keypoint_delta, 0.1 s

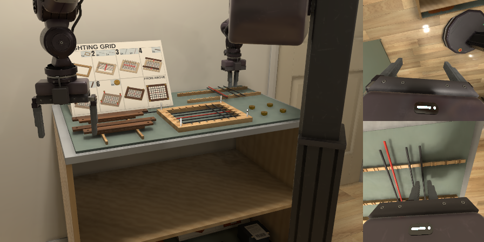R 246 411 1736, 0 100 0, 93 0 38, 19. L -268 301 809, 0 100 0, 99 0 12, 110. Base. Camera 463, 0 32 95, 100 0 0

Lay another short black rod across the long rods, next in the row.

R499516500501499501500499501 L500500500 B500500500
